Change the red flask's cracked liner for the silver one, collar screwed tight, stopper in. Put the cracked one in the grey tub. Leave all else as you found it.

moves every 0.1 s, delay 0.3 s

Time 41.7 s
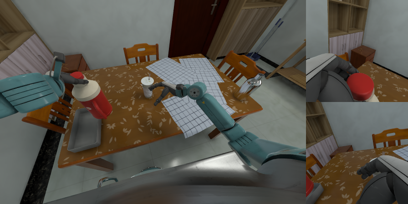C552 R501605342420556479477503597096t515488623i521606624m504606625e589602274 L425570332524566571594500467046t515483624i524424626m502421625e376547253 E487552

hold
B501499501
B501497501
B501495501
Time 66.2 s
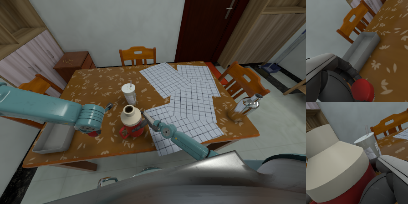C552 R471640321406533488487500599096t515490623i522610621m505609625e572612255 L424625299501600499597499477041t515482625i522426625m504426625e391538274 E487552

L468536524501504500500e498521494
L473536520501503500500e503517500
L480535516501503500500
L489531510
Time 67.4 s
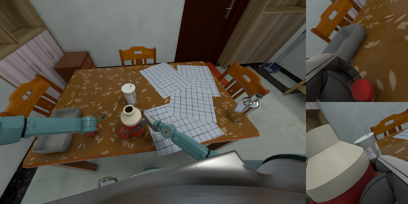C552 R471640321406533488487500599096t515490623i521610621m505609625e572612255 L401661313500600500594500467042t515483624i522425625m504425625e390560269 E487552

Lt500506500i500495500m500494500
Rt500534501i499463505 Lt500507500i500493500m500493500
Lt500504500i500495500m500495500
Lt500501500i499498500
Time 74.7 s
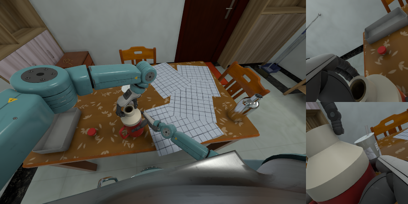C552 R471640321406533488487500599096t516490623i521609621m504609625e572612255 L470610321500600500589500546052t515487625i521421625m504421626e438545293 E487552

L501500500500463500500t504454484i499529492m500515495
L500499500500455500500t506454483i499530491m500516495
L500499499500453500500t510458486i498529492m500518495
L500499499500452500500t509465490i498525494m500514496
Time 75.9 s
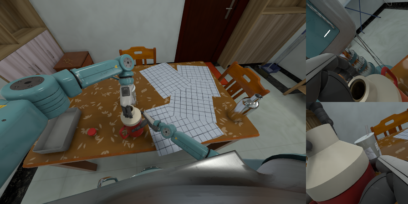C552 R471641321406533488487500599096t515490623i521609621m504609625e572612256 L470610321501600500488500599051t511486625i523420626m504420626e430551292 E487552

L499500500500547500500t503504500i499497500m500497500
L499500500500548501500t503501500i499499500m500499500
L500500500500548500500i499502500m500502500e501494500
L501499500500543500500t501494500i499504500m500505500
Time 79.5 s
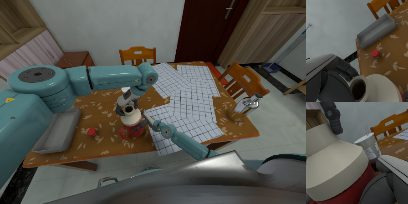C552 R471640321406533488487500599096t515490623i521609621m504609625e572612255 L470610321500600500588500548050t515486624i521421626m504421626e438546293 E487552

L500499499500452500500t505460487i498527493m500516496
L500499499500452500500t504466491i498522495m500513497
L500499500500454500500t503477495i498515497m500509498e481500498
L500499500500462500500t501492499i500505499m500503499
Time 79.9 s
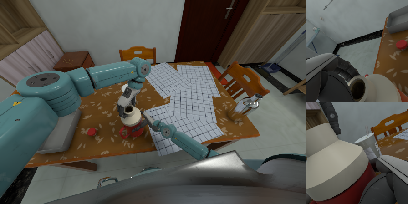C552 R471640320406533488487500599096t515490623i521609621m505609625e572612255 L470610321500600500542500591047t514484624i523423625m504422625e438550292 E487552

L500500500500472500500t500501500i501500500m500499500
L501500500500491500500i501499500m500499500
L500500500500511500500t500501500i500498500m500498500
L501500500500529500500t500501500i500498500m500498500e519491504
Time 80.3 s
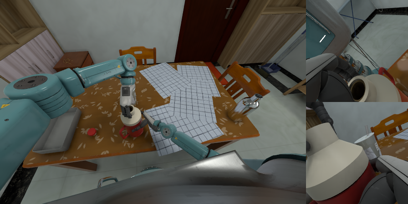C552 R471640321406533488487500599096t515490623i521609621m504609625e572612255 L470610321500600500487500599049t514486624i523422625m504421625e430551292 E487552

L500500500500541500500t500505500i499495500m500495500
L500499500500547500500t501504500m500496500
L500499500500548500500t501502500i499497500m500499500
L500500500500547500500t501499500i499501500m500502500
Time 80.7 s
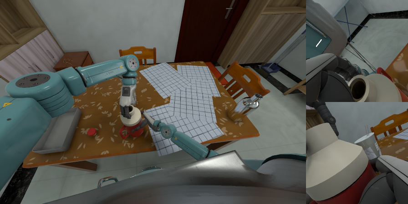C552 R471640320406533488487500599096t515490623i521609621m504609625e572612255 L470610321501600500522500598055t514488624i523418625m504418625e436548293 E487552

L500500500500546500500t501496500i499503500e499496500
L500500500500539500500t500494500i499505500m500505500
L500500500500529500500t500495500i500505500m500505500e495500500
L500500500500516500500t500501500i500505500m500505500
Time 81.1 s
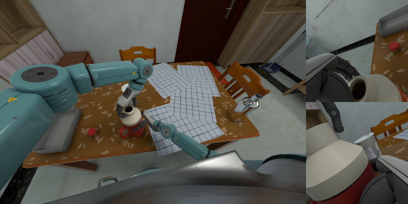C552 R471640321406533488487500599096t515490623i521609621m504609625e572612255 L470610321500600500579500561057t515489624i521417625m504418625e439545293 E487552

Lt500492500i500505500m500502500
Lt502471494i499517497m501508498
Lt504453484i499528493m501513496
Lt504453482i499531491m501515495
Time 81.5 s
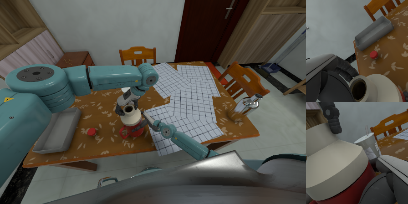C552 R471640321406533488487500599096t515490623i521609621m504609625e572612255 L470610321500600499593500537051t515487625i521421625m504422625e437545293 E487552

L499500500500496500500t503459486i499529492
L499500500500488500500t503465490i499525495m500513497
L499500500500476500500t503472493i499520496m500511498
L500500500500464500500t503479496i500515498m500508499
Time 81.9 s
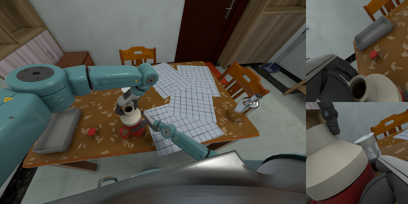C552 R471640321406533488487500599096t516490623i521609621m504609625e572613255 L470610321501600499592500539046t515483624i521421625m504422625e437545293 E487552

L500500500500456500500t503485498i500511499m501506499
L500500500500453500500t503489498i500508499m501505499
L500500500500452500500t503491499i499506499m500504499
L499500500500452500500t503492499m500503499e484503499
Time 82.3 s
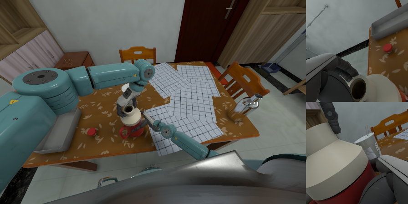C552 R471640321407533488487500599096t515490623i521609621m505609625e572612255 L470610321501600500564500577048t514484625i522422626m504422625e438548293 E487552

Rt498534501i500463505m499471501 L500500500500457500500t501496500i499503500m500502500
L500500500500466500500t500499500i501500500m501500500e480499498
L500500500500482500500t499500500i500499500m500499500
L500500501500501500500t500501500i500498500m500498500
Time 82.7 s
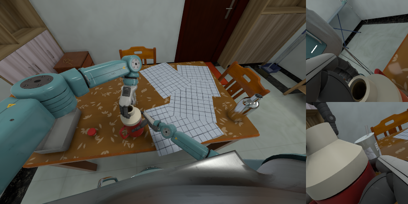C552 R471640321406533488487500599096t515490623i521609621m504609625e572612255 L470610321500600500502500600049t514486624i521421625m504422625e433550292 E487552

L500500501500520500500t501502500i500498500m500498500
L500500500500536500500t501503500i500497500m500497500
L500500500500545500500t500504500i500497500m500497500e521489503
L500500500500547500500t500503500
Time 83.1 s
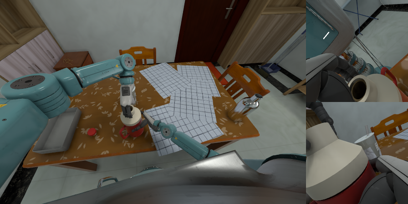C552 R471640321406533488487500599096t515490623i521609621m504609625e572612255 L470610321501600500498500600053t513487624i522419625m504420626e432550292 E487552

L500500500500547500500t501501500i499500500m500499500
L500500500500548500500t501499500e502494500
L500500500500543500500t501495500i499505500m500505500e497498500
L500500499500534500500t501495500i500505500
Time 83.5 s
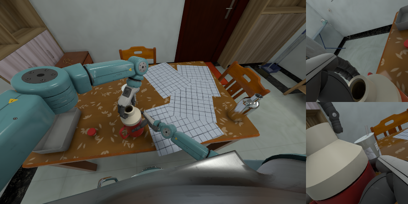C552 R471640320406533488487500599096t515490623i521609621m504609625e572612255 L470609321501600499561500580059t514490624i522416625m504417625e439545293 E487552

L500500499500518500500t501495500i500505500m500505500e496502500
L500500500500499500500t501500500i500501500m500501500
L500500501500479500500t501481497i500512498m500506498
L500500501500464500500t503461489i499525494m500513496
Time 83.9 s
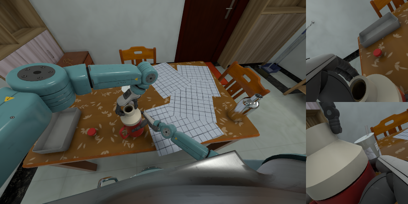C552 R471640321406533488487500599096t515490623i521609621m504609625e572612255 L470610321500600499591500542051t515487625i521420626m504421626e437545293 E487552

L500499500500455500500t505450481i499533490m500517495
L500499499500452500500t506456485i499529492m500515496
L500499500500452500500t506460487i499528493m500516496
L500499500500453500500t506466490i499524495m500513497e483502498
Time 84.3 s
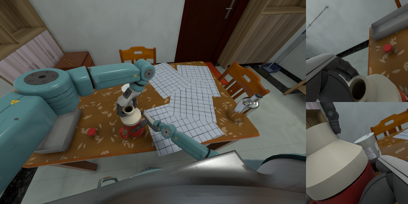C552 R471640321406533488487500599096t515490623i521609621m504609625e572612255 L470610321500600499564500577047t513484624i521422625m504422625e439548293 E487552

L500499500500457500500t503482497i499512498m500507499e479497498
L500499500500465500500t499500500i499500500m501500500
L500499500500481500500t499501500i500499500m500499500
L500500500500501500500t500501500i500499500m500498500
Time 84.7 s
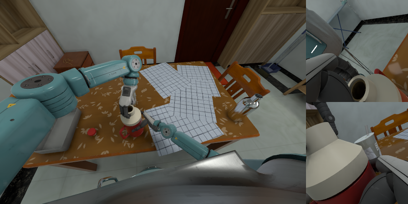C552 R471640321406533488487500599096t514490623i521609621m504609625e572612255 L470610321501600500502500600047t514484624i522421625m504422625e433550292 E487552

L500500500500521500500t500501500i500498500m500498500
L500500500500537500500t500502500i500498500m500497500e522491504
L500500500500545500500t501505500i500496500m500496500
L500500500500547500500t502504500m500497500
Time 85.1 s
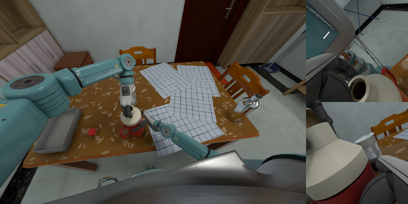C552 R471640321406533488487500599096t515490623i521609621m504609625e572612255 L470610321501600500498500600052t513486624i522419625m504420625e432550292 E487552

L500500500500547500500t502501500i499500500m500499500
L500500500500548500500m500501500e503494501
L500500500500543500500t501495500i499505500m500505500
L500500499500534500500t500495500i500505500e494499500
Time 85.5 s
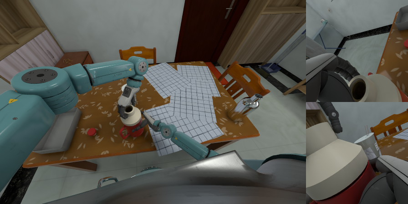C552 R471640321406533488487500599096t515490623i521609621m504609625e572612255 L470609321501600499561500579059t514490624i522416625m504416625e439545293 E487552

L500500500500522500500t500495500i500505500m500505500
L500500500500510500500t500500499i500501500m500501500
Lt501481497i500512498m500506498
Lt502462490i499524495m501512497
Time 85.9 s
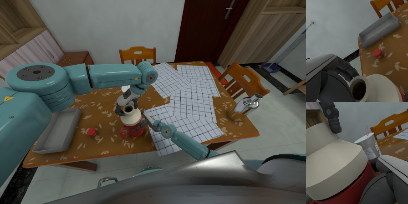C552 R471640321406533488487500599096t515490623i521609621m504609625e572612255 L470609321500600499592500540051t515487625i521420625m504421625e437544293 E487552

Lt504450482i499533491m501517495
L500500500500499500500t503457485i499529492m501515496
L500500500500492500500t503459487i499528493m500516496
L500500500500483500500t502465490i499524495m500513497
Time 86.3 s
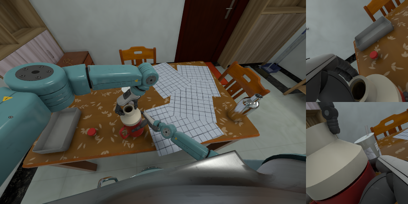C552 R471640321406533488487500599096t515490623i521609621m504609625e572612255 L470609321500600499593500538047t516484624i521422625m504422625e437544293 E487552

L500500499500470500500t502472494i499519497m500511498
L500500499500459500500t502480496i500513498m501508499
L500500499500453500500t502486498i500510499m501506499
L500500500500453500500t502489498i499508499m501505499
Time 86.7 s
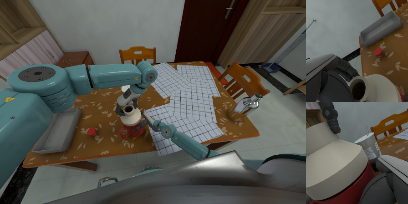C552 R471640320406533488487500599096t514490623i521609621m504609625e572612255 L470609321500600500581500559047t514484624i521422625m504422625e438546293 E487552

L500500500500453500500t501492499i499506499m500504499
L500500500500454500500t501493499i499504499m500503499e481501498
L500500500500461500500t500497500i500502500m500501500
L500499500500472500500t500500501i501500500m500499500
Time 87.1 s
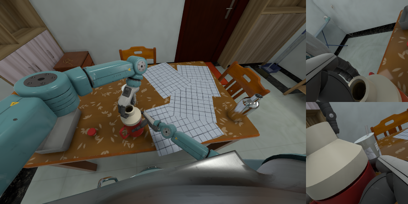C552 R471640321406533488487500599096t514490623i521609621m504609625e572612255 L470609321501600500526500597049t515485624i522422626m504421625e436550292 E487552

L500500500500491500500t500501500i500499500m500499500
L500500501500510500500t500502500i500498500m500498500
L501500501500529500500t500502500m500498500e520492503
Rt500534501m500471501 L501500500500542500500t500504500i500497500m500497500
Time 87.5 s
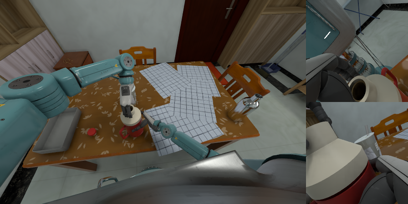C552 R471640321406533488487500599096t514490623i521609621m504609625e572612255 L470609321501600500486500599052t514487625i523420625m504420625e430550292 E487552

L500500500500547500500m500498500
L499500500500547500500m500499500
L499500500500547500500t501500500i499500500
L500500500501546500500t501497500i499503500m500503500e499495501
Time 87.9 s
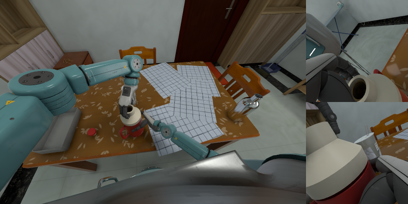C552 R471640321406533488487500599096t515490623i521609621m504609625e572612255 L470609321501600499538500592058t514490625i522417625m504417625e438547293 E487552

L501500499501539500500t501495500i499505500m500505500
L500500499500528500500i500505500m500505500e495500500
L500499500500508500500t500496500i500505500m500505500
L500500500500489500500t500491499i500506499m500503499
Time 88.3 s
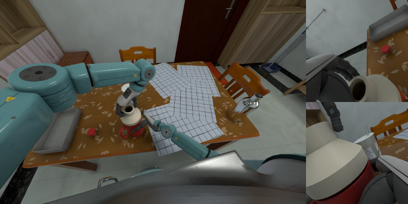C552 R471640321406533488487500599096t515490623i521609621m504609625e572612255 L470609321500600500586500551054t515488625i521419625m504419625e438544293 E487552

L500500500500471500500t501470494i499518497m500509498
L500500500500458500500t505453484i499529492m500515495
L500499500500453500500t506454483i499529491m500516495
L500499499500452500500t506458485i498529492m500517495
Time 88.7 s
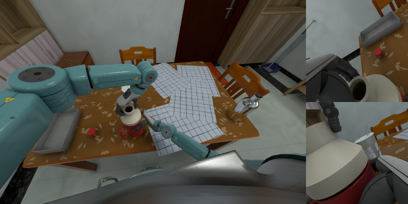C552 R471641321406533488487500599096t515490623i522609621m505609625e572612255 L470609321500600500581500558048t514486624i522422625m504422625e438546293 E487552

L500500499500452500500t505464489i498525494m500515496
L500500500500454500500t503475495i498517497m500510498e481500498
L500499500500462500500t501491499i500506499m500503499
L501500500500472500500t499500500i501500500m500499500
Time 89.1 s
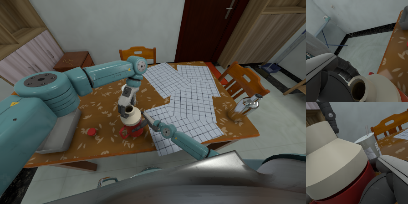C552 R471640321406533488487500599096t515490623i522609621m505609625e572612255 L470609321500600500525500597047t515484624i522423625m504422625e436550292 E487552

L501500500500491499500t499500500i501499500m500498500
L500500500500511499500t500501500i500498500m500498500
L501500500500529500500t500501500i500498500m500498500e520492504
L501500500500541501500t500505500i500496500m500496500
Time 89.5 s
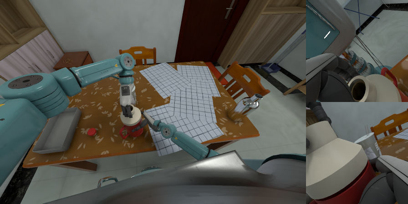C552 R471640321406533488487500599096t515490623i521609621m505609625e572612255 L470609321501600500486500599051t514486624i523421625m504420625e429550292 E487552

L500500500500547501500t500504500i499496500m500498500
L499500500500548500500t501502500
L499500500500548500500t501499500i499501500m500501500
L500499500500546500500t501497500i499503500m500503500e499495500
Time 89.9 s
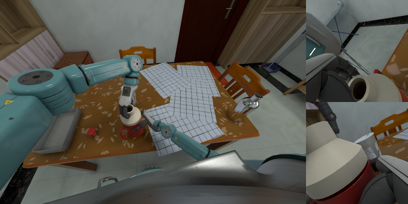C552 R471640321406533488487500599096t515490623i521609621m504609625e572612255 L470609321500600500538500592058t514490625i523417625m504417625e437546293 E487552

L501500500500538500500t500495500i499505500m500505500
L500500500500529500500t500495500i499505500m500505500e494500500
L499500500500516500500t500496500i500505500m500505500
Lt500492499i500505499m500502499
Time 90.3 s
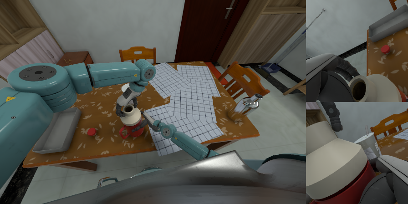C552 R471641321406533488487500599096t515490623i521609621m504609625e572612255 L470609321500600499586500551054t515488625i521419625m504419625e438544293 E487552

Lt502472494i500517497m501508498
Lt504454485i499528493m501514496
Lt504454484i499530492m501515496
L500500500500496500500t503459486i499528493m501516496
L500500500500489500500t502465490i499524495m501513497
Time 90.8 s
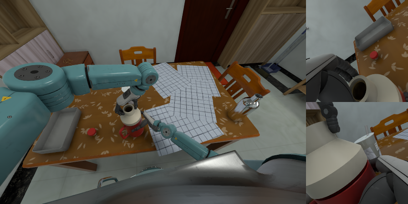C552 R471640321406533488487500599096t515490623i521609621m504609625e572613255 L470609321500600499593500538047t516484624i521421625m504422625e437544293 E487552

L500500500500477500500t502471493i499520497m500511498
L500499500500464500500t503479496i499515498m500508498
L500500500500455500500t504485498i499511499m500507499
L500500500500453500500t504489499i499508499m500505499
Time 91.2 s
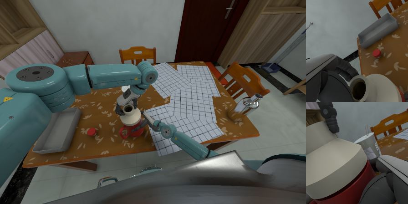C552 R471640320406533488487500599096t515490623i522609621m505609625e572612255 L470609321500600500585500553047t513484624i521422625m504422625e438545293 E487552

L500500500500453500500t503491499i499506499m500504499
L499500500500452500500t503492499e483503498
L500500500500457500500t501496500i500503500m500502500
L500499500500465500500t499500500i500501500m500500501e478498497
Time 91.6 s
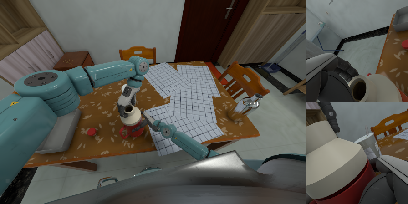C552 R471640321406533488487500599096t515490623i521609621m505609625e572612255 L470609321500600500534500594048t514485625i521421625m504422625e437549293 E487552

L500500500500481500500t500501500i500499500m500499500
L500500501500501500500t500501500i500498500m500498500
L500500500500521500500t501502500i500498500m500498499
L500500500500536500500t500503500i500498500m500497500
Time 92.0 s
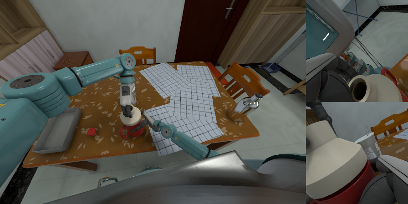C552 R471640321406533488487500599096t515490623i521609621m504609625e572612255 L470609321500600500485500599051t513487625i521420625m504421626e430549292 E487552

L500500500500545500500t500503500i500497500m500497500e522490503
L500500500500548500500
L500500500500548500500t501501500i500499500
L500500500500547500500t501500500i500501500e503494501
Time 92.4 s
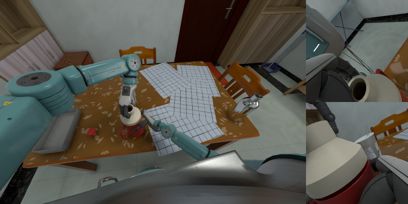C552 R471640321406533488487500599096t515490623i521609621m504609625e572612255 L470609321501600500530500595056t514489625i521418625m504418625e437547293 E487552

L500500500500542500500t501495500i500505500m501505500
L500500500500534500500e495498500
L500499500500518500500i500505500m500505500
L500500500500499500500t501500500i500501500m500501500e498506499
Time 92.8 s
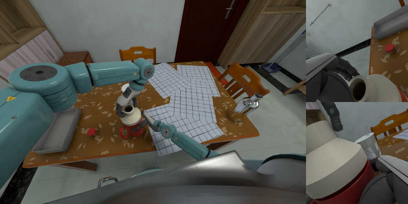C552 R471640321406533488487500599096t515490623i521609621m504609625e572612255 L470609321500600499583500556056t514489625i521418625m504418626e439544293 E487552

L500500500501479500500t501481497i499512498m500506498
L500500500500464500500t503461489i499525494m500513496
L500500500500455500500t506450481i499533491m500517495
L500499500500452500500t506456485i499529492m501515496
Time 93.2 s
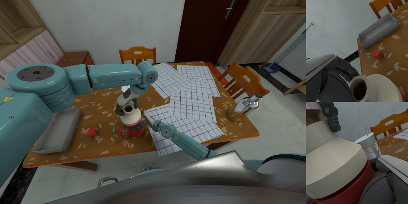C552 R471640321406533488487500599096t515490623i521609621m504609625e572612255 L470609321500600500585500553050t515486625i521421625m504421625e438545293 E487552

L500499500500452500500t506460487i499528493m501516496
L500499500500453500500t505467491i498523495m501513497e484502498
L500499500500458500500t502483497i499512498m500507499e479497498
L500499500500465500500t500499500i499500500m499500500
